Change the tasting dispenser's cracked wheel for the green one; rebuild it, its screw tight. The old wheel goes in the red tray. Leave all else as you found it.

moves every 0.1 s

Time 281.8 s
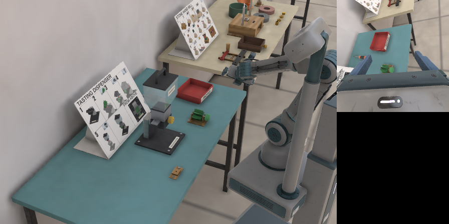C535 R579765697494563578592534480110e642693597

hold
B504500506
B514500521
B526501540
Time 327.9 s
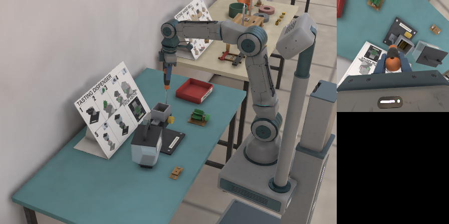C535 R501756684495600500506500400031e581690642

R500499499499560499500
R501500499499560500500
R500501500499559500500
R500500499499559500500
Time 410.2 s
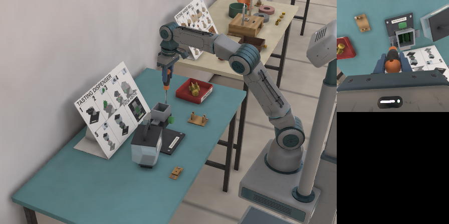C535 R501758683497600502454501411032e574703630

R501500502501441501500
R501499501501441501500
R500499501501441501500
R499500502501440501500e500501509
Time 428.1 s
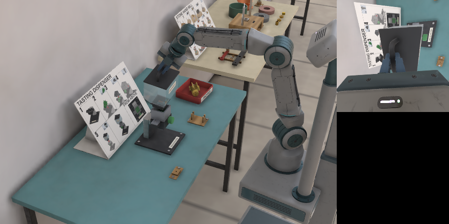C535 R494738666458585531579552467012e602690618

R501504503
R501504501
R501503499
R501502499
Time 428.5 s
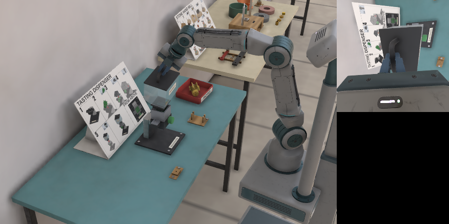C535 R495740667458585531579551466012e602690618

R501501498
R501500497
R502499496
R502499497
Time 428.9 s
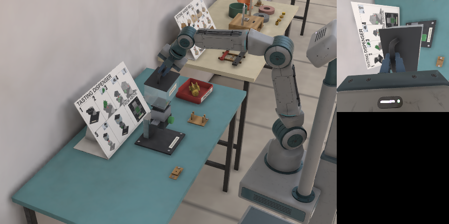C535 R495740666458585531579551466012e603690618

R500499500498500499500
R498500503496500499500
R497501506494500498500
R497502508494500499500
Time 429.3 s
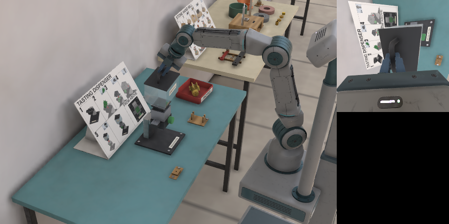C535 R494741667460587527580548464012e600691619

R497502509494500499500
R497502509494500499500
R497503508496500499500
R498504507497500499500
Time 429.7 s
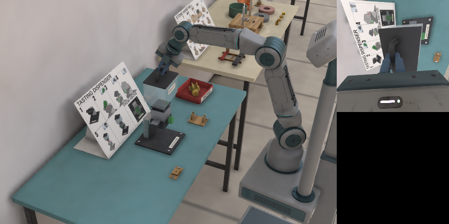C535 R493742671462590520581543460012e595692621

hold
R500500502
hold
hold
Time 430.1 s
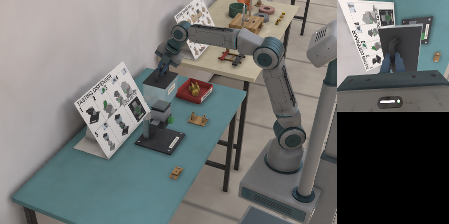C535 R493743672462591518581542460012e594693621

R500501501
R500503501
R500505502
R500504502
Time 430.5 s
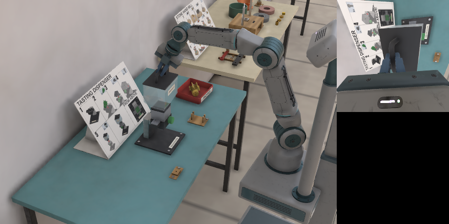C535 R493745672462591518581542460012e593693621

R500502502
R500500501
hold
hold
R500501501501500500540
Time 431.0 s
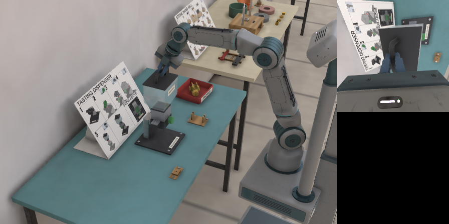C535 R493745672462591518581542460012e593693622

R500501501501500500540
R500500500501500500529
hold
hold
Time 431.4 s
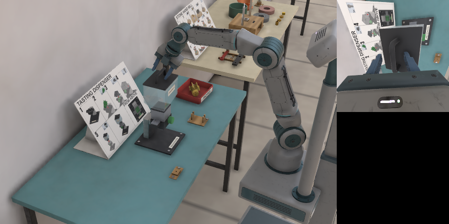C535 R493745672462591519581542460055e593693621

hold
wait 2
R503494499
R506486497
R509474495
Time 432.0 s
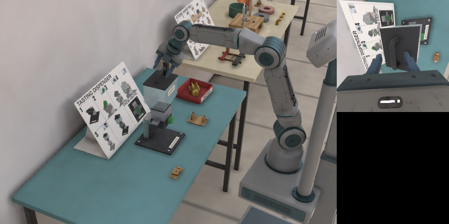C535 R494741671462591519581542460055e595692621

R511466495500500500540
R509462496500500500540
R505463498499500500533
R502471499
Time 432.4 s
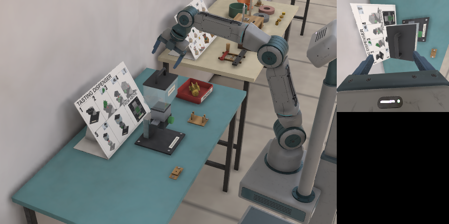C535 R497725670462591518581542459100e597691622

R500480500
R500490500
R500497500
hold
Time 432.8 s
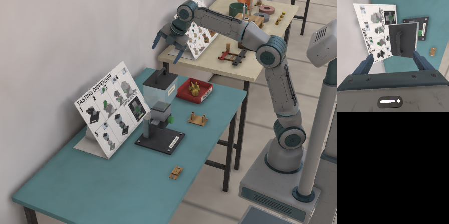C535 R497721670462591518581542459100e596692622

hold
hold
hold
hold
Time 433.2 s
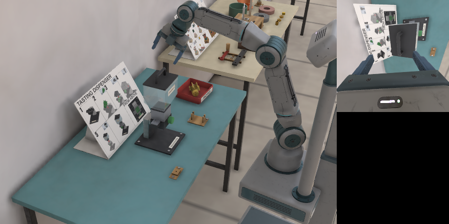C535 R497722670462591518581542459100e596692622

hold
hold
hold
hold
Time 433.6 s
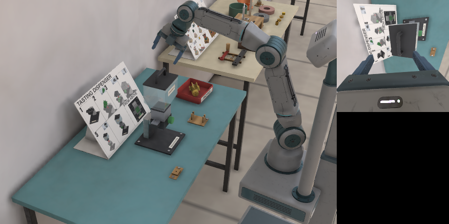C535 R497722670462591518581542459100e596692622

done
